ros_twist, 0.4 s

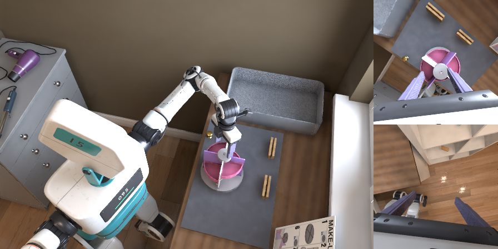R 419 -335 237, 0 0 -100, 0 -100 0, 128. L 304 408 212, 0 1 -100, 91 -41 0, 76. Base. Camera 612 -233 1418, -34 44 -83, 81 58 -2

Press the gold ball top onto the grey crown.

right_twist: {linear: {x: 0.000, y: 0.000, z: 0.000}, angular: {x: 0.00, y: 0.00, z: 0.00}}
right_gripper: {position: 0.128}
left_twist: {linear: {x: -0.040, y: 0.031, z: 0.023}, angular: {x: 0.00, y: 0.00, z: 0.00}}
left_gripper: {position: 0.076}
cmd_vel: {linear: {x: 0.000, y: 0.000}, angular: {z: 0.000}}
